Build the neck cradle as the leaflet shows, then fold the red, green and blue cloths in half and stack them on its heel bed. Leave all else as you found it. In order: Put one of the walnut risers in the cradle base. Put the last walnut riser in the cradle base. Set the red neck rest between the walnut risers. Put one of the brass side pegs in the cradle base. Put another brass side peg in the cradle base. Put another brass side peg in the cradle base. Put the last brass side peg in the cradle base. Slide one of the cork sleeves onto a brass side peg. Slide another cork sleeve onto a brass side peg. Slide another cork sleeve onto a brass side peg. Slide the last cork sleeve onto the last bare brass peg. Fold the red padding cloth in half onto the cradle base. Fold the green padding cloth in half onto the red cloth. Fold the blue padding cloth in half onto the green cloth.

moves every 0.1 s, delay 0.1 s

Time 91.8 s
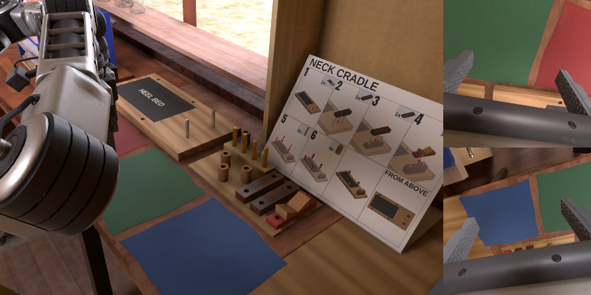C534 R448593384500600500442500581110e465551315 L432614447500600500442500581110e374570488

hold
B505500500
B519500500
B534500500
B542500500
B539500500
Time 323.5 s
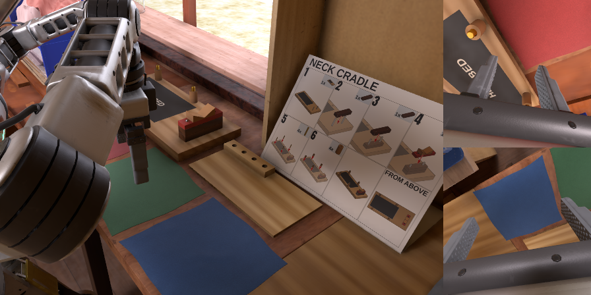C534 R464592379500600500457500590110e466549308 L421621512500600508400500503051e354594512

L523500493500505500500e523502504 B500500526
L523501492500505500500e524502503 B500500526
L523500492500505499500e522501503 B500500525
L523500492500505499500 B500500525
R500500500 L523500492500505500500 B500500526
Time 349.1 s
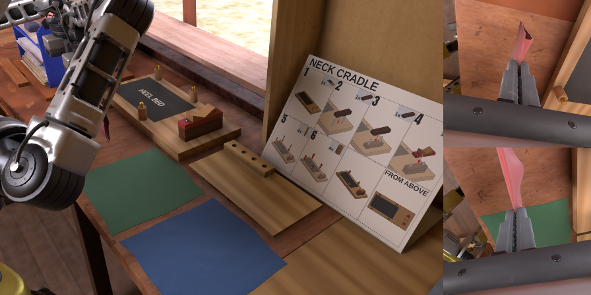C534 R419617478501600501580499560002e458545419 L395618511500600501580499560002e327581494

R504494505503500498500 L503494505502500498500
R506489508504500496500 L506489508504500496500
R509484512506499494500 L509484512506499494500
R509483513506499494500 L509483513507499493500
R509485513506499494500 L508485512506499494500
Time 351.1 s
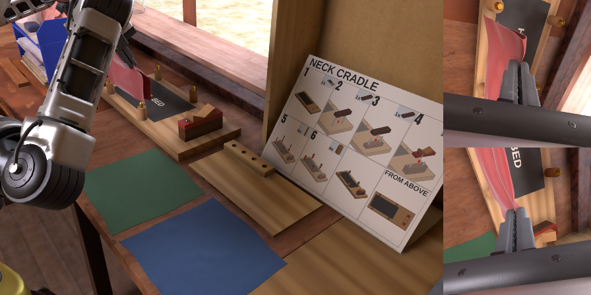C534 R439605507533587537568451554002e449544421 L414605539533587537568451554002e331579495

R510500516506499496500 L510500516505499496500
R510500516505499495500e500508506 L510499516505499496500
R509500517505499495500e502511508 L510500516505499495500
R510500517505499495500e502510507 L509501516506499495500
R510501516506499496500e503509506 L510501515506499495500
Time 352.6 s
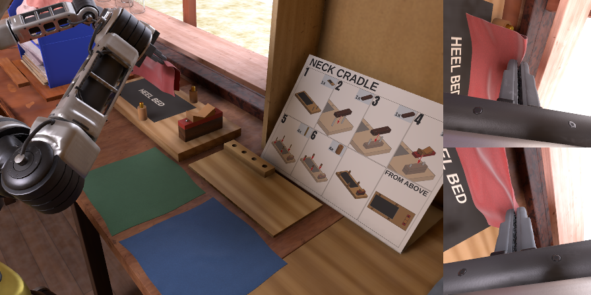C534 R456611530548565559552425541002e453560431 L431610561548566558552425542002e342587496

R511508511503499497500 L512508511504499496500
R511508511504499496500 L512508510503499497500
R510507510504499496500e503513504 L511507509503500497500
R509507509503499497500e504514504 L509506509503500497500
R508505507502500498500 L507505507503499498500
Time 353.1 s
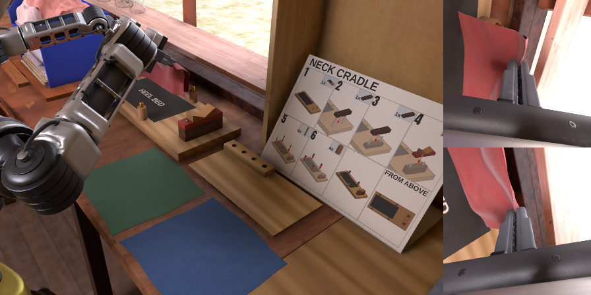C534 R462615536551559563546420537002e455567434 L438615567552559562547420537002e348591495

R506503505 L505503505502499499500
R502501502501500499500 L503501502501500499500
R501501500
R500500500
L500500500
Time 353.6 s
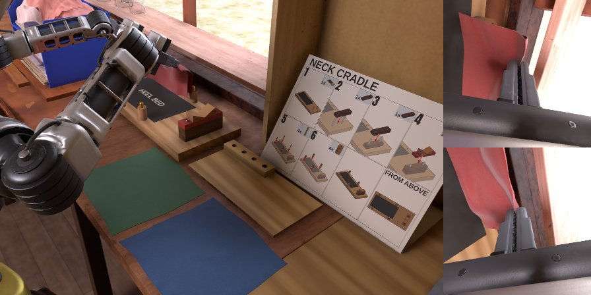C534 R464616538552556564545418536002e455570435 L440616569552557564545418536002e350592495

hold
hold
hold
hold
hold
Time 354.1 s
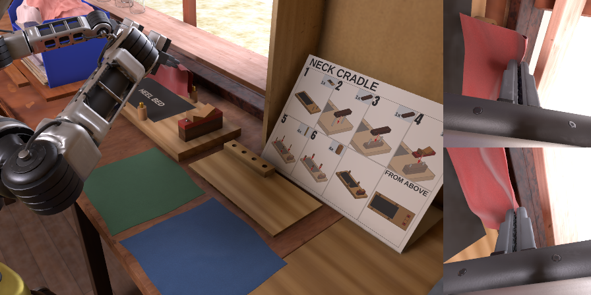C534 R464616538552556564545418536002e455570435 L440616569552556564545418536002e350592495

hold
hold
hold
R501501501 L501501501
R502502501 L502502502
R502504502 L504503503500500499500
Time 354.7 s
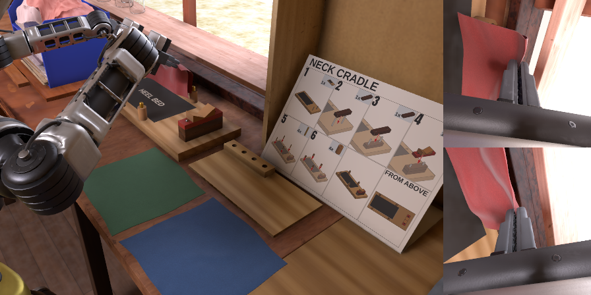C534 R464616538552556564545418536002e455570435 L440616569552556564545418536002e351592495

R503505502e503507501 L505504503
R503506503501500499500e503509502 L505506503
R503507502e503509502 L505508503501500499500
R500508501 L503510502500500500500
R499509500499500500500 L500510501
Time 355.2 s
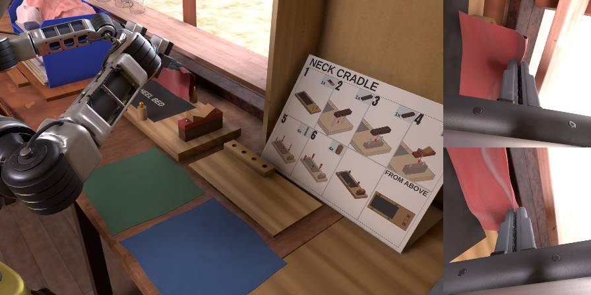C534 R466619539553556564544417535002e456575436 L442620570553555564544417535002e354594494

R498510498498501501500 L498508499499501501500
R496509497 L496509497498501501500
R495508497499501501500 L495508496498501501500
R494508496498501502500 L494508495498501501500
R494507495497501502500 L493508495498501502500
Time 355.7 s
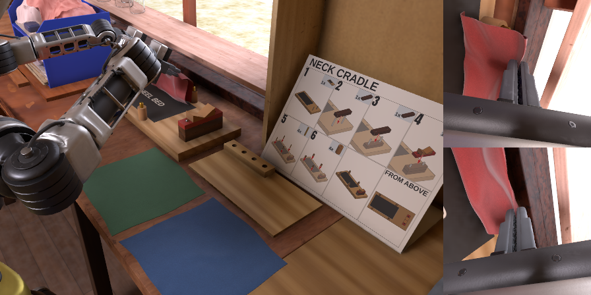C534 R464624538553558562546419536002e456576436 L441624569553558562546419537002e353596494

R493507495497501502500 L493507495497501502500
R493506495497501502500 L493505495497501502500
R493506495497501502500 L492505495497501502500
R493506495497501502500 L493506494497501502500
R493506495497501501500 L493506495497501502500
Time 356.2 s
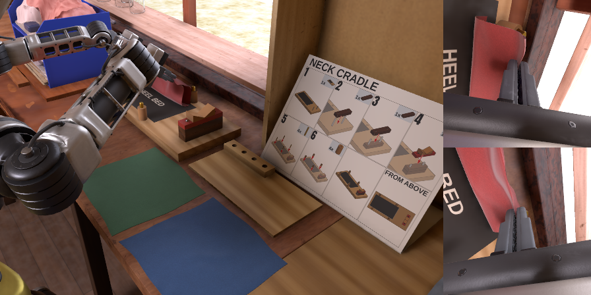C534 R461627535551563558550423540002e455577437 L437627567552563558549423540002e349597495

R493506495498501501500 L492506495497501502500
R492505495498501502500 L492506494497501502500
R493505495497501502500 L493506494498501502500
R493505495497501502500 L493506495498501502500
R493506495497501502500 L493506495497501502500
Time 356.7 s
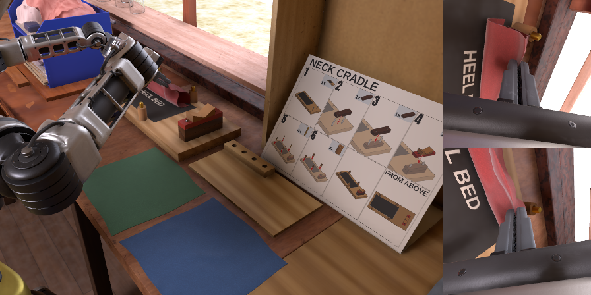C534 R457630533550567554553426542002e454577437 L433630564550567554553426542002e344597495

R493506495497501502500 L493506495497501502500
R494506495497501502500 L492506495497501502500
R493506495497501503500 L492506494496501502500
R493507495496501503500 L493506494496501503500e495496500
R493507495496501503500 L493507495496501503500
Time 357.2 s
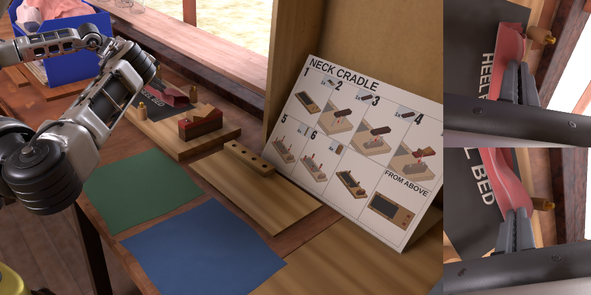C534 R453634530548573549557432546002e452578438 L429634561549573549557431546002e341597496

R493507494496501503500 L493507495496501503500
R493507494496501503500 L492507494496501503500
R493507495496501503500 L493506494496501503500
R493506495496501503500 L493507495496501503500
R493506495496501503500 L493507495496501503500
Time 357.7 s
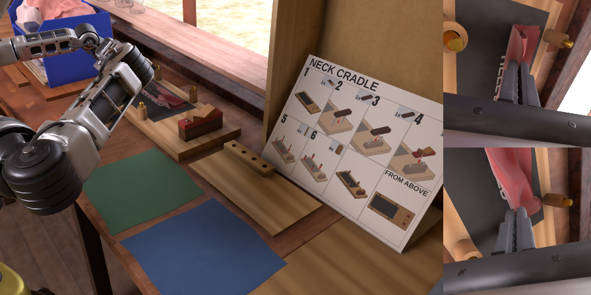C534 R449638527545579542562439549002e451580438 L425637558545579542561438549002e339597496

R493507495496501503500 L492507495496501503500
R494508495496501503500 L493507494496501503500
R494508495496500504500 L493508495496501504500
R493508495495500504500 L494508495495501504500
R493507495495501504500 L494508495495501504500
